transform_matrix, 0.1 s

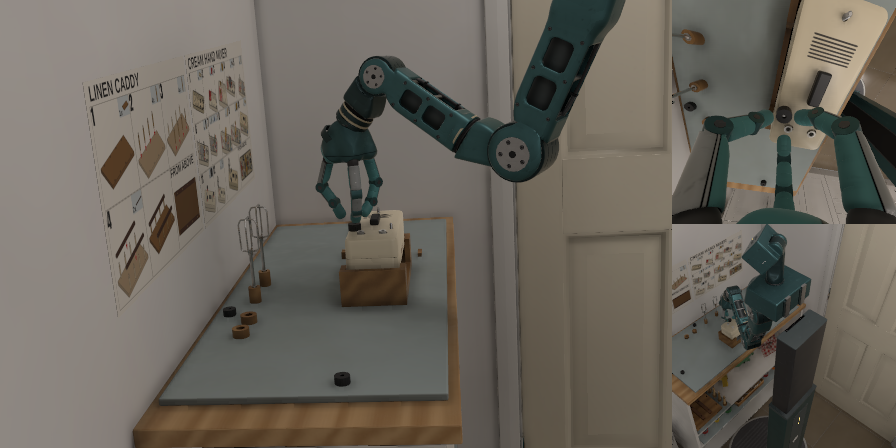R 483 -179 162, 0 0 -100, -96 28 0, 30, tips 0 -23 151, 20 11 152, -21 12 152. Base. Camera 311 1291 527, 13 -96 -25, -99 -12 -8
matrix: -0.279 -0.960 -0.001 0.483 -0.960 0.279 0.001 -0.179 -0.001 0.001 -1.000 0.162; gripper: 0.030; thumb: 0.000 -0.023 0.151; index: 0.020 0.011 0.152; middle: -0.021 0.012 0.152
base: 0.000 0.000 0.000

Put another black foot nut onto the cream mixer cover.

matrix: -0.166 -0.986 -0.001 0.483 -0.986 0.166 0.002 -0.150 -0.001 0.001 -1.000 0.168; gripper: 0.037; thumb: 0.000 -0.027 0.152; index: 0.023 0.013 0.152; middle: -0.023 0.013 0.152
base: 0.000 0.000 -0.001
